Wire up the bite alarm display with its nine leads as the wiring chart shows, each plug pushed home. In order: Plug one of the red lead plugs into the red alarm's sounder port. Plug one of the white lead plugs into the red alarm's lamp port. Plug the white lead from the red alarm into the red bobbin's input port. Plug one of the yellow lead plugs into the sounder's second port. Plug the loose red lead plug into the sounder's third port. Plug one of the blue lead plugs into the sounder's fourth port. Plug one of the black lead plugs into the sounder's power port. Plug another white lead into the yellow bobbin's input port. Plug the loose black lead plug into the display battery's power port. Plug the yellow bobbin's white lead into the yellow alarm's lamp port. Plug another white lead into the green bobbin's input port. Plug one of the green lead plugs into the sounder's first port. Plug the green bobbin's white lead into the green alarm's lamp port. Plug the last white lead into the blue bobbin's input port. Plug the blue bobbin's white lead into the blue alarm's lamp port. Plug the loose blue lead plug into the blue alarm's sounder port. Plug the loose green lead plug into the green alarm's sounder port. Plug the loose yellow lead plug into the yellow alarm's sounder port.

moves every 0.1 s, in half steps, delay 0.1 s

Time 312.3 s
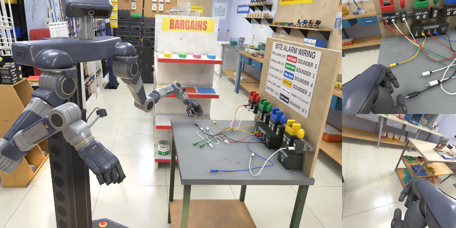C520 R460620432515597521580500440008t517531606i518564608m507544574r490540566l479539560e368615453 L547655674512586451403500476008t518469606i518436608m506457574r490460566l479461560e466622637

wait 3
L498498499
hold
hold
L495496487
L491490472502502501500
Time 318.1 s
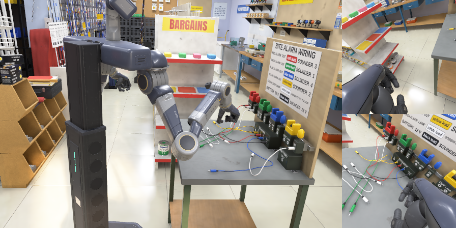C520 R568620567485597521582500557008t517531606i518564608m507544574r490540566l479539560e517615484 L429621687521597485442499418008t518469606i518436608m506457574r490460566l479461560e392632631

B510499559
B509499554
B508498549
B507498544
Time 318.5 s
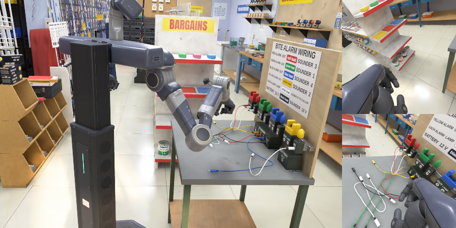C520 R567620594482597518571500571008t517531606i518564608m507544574r490540566l479539560e531615504 L409621687523597489458500409008t518469606i518436608m506457574r490460566l479461560e382632625

L499498497 B507499538
B506499532
B504499525
B503499519
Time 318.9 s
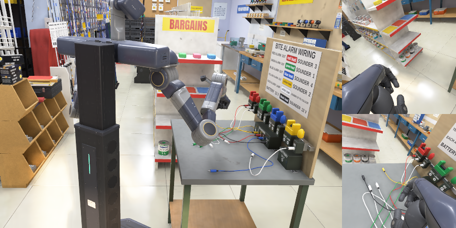C520 R564620610480597516562500578008t517531606i518564608m507544574r490540566l479539560e539615518 L396620685524597491468499405008t518469606i518436608m506457574r490460566l479461560e376632620

B502500512
B501500505
hold
hold
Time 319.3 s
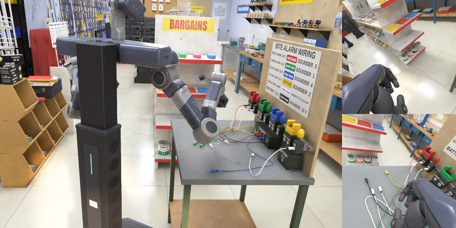C520 R563620614479597515560500580008t517531606i518564608m507544574r490540566l479539560e541615523 L393620684525597492471500404008t518469606i518436608m506457574r490460566l479461560e374632618

R497506505500504500500
R493514515502510501500
R488526525503516504500
R486538535503522504500
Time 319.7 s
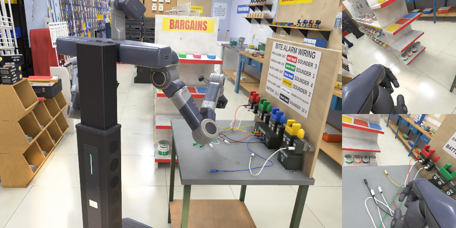C520 R563622616479596516563500578008t517531606i518564608m507544574r490540566l479539560e541616524 L393620684525597492471499404008t518469606i518436608m506457574r490460566l479461560e374632618

R484548548505530504500
R482554553505534503500
R478556556505536503500
R478556556505536503500e469532543
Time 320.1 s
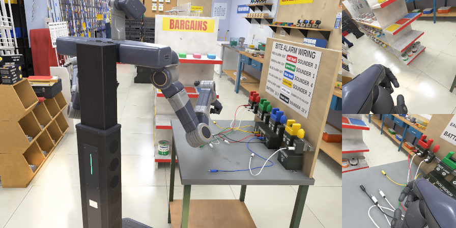C520 R559634628481595525580500560008t517531606i518564608m507544574r490540566l479539560e535624531 L393620684524597492471499404008t518469606i518436608m506457574r490460566l479461560e374632618

R480556557505536503500e471528544
R480556557508536502500e472526546
R478552561508534502500e481520551
R479546563506532501500
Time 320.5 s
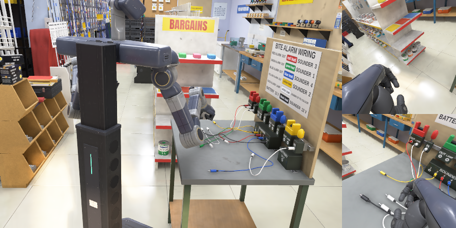C520 R555647641487593534593500536008t517531606i518564608m507544574r490540566l479539560e529630541 L393621684525597492471499404008t518469606i518436608m506457574r490460566l479461560e374632618

R480536561504526500500
R481526555504520500500
R485514542504514500500
R489504528502510501500
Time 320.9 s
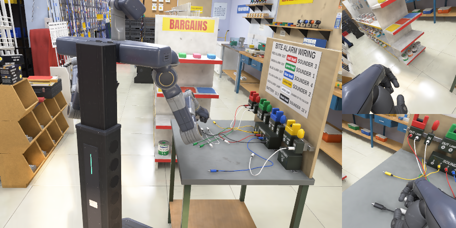C520 R550654655493592538598500519008t517531606i518564608m507544574r490540566l479539560e529631553 L393620684524597492471499404008t518469606i518436608m506457574r490460566l479461560e374632618

R496500514
hold
hold
hold
R499506506496496498500
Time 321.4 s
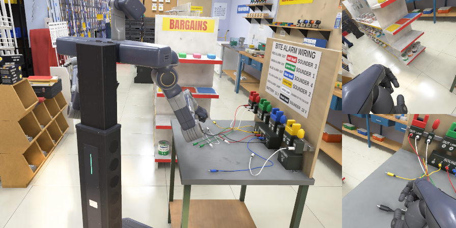C520 R550654658494592539599500515008t517531606i518564608m507544574r490540566l479539560e531630558 L393620684525597492471499404008t518469606i518436608m506457574r490460566l479461560e374632618

R498514514488492497500
R498520523480490495500
R498526528478490496500
R499528522484492497500
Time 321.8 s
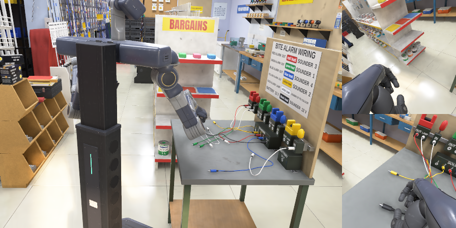C520 R550658661494595531598499520008t517531606i518564608m507544574r490540566l479539560e534628563 L393620684525597492471499404008t518469606i518436608m506457574r490460566l479461560e374632618

R499526511490494498500e511488518
R499526502498496499500e503496504
R501524498504500500500
R500518496514500504500
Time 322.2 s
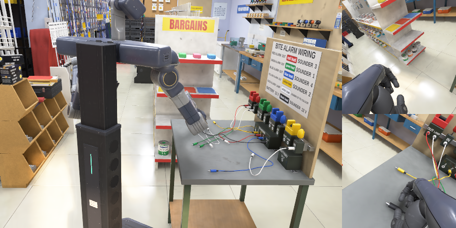C520 R549664664494597522597500525008t517531606i518564608m507544574r490540566l479539560e536625568 L393620684525597492471499404008t518469606i518436608m506457574r490460566l479461560e374632618

R500510496522500506500
R500504496528500506500
R499500497530500507500
R501500498523500507500
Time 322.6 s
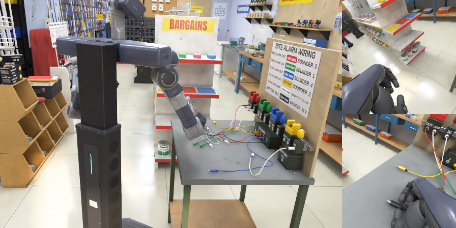C520 R549667664491593536597500525008t517531606i518564608m507544574r490540566l479539560e531630560 L393620684525597492471499404008t518469606i518436608m506457574r490460566l479461560e374632618

R499502497517500506500
R499504497510500502500
hold
hold
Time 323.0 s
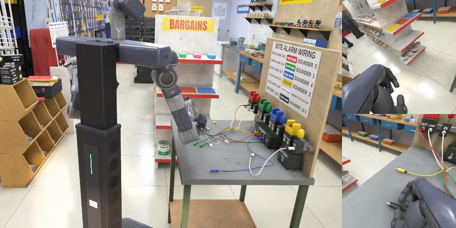C520 R549666665488587548597499525008t517531606i518564608m507544574r490540566l479539559e526632555 L393620684525597492471500404008t518469606i518436608m506457574r490460566l479461560e374632618

hold
R498508499l499499501
R498510499501498503500
hold
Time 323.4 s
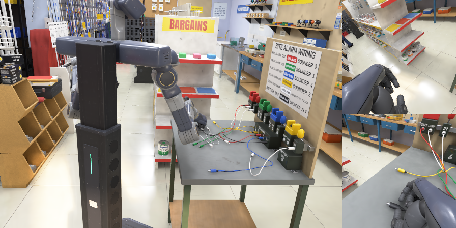C520 R550666665488587548597499525008t517531606i518564608m507544574r490540566l479539559e526632555 L393620684525597492471499404008t518469606i518436608m506457574r490460566l479461560e374632618

R496510498t500504501i500495500l500500501
hold
Rt500504500i500495500l500501500
Ri501494500
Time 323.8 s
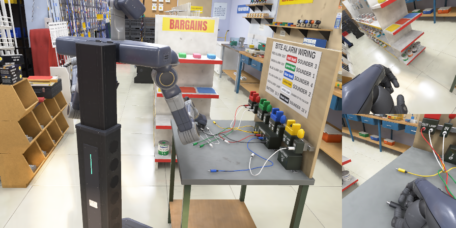C520 R550666665488587547596499526003t517534607i518560608m507544574r490540566l479539559e527632555 L393620684525597492471500404008t518469606i518436608m506457574r490460566l479461560e374632618

Rt500502500i501494500
Rt500499500i500497500
Rt500500499i500498498
Rt501502498i501497497m500500497r500500497l500500498
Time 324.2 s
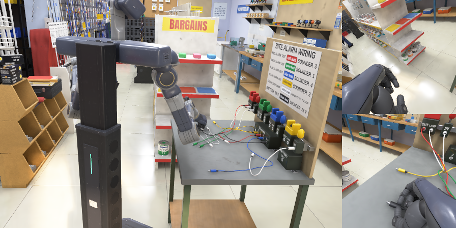C520 R550666665488587547596499526001t517534607i518556609m507544574r490540566l479539559e527632555 L393620684525597492471499404008t518469606i518436608m506457574r490460566l479461560e374632618

Rt501503498
Rt501505498i501495498m500500497r500500497l500500498
Rm500500497r500500497l500500498
R496502500m500500497r500500497l500501498
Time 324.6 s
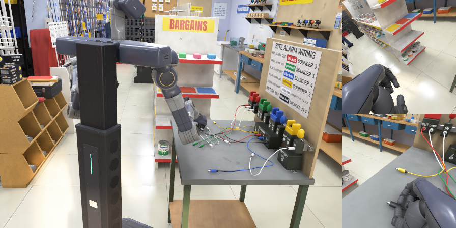C520 R550666665488587547596499526001t518534606i519556608m507544571r490540563l479540556e527632555 L393620684525597492471499404008t518469606i518436608m506457574r490460566l479461560e374632618

R496494498m500500497r500500497l500501498e507498499
R498484499
R501474498t500503498i500497498m500500497r500501498l500501499
R499468497m500500499r500502499
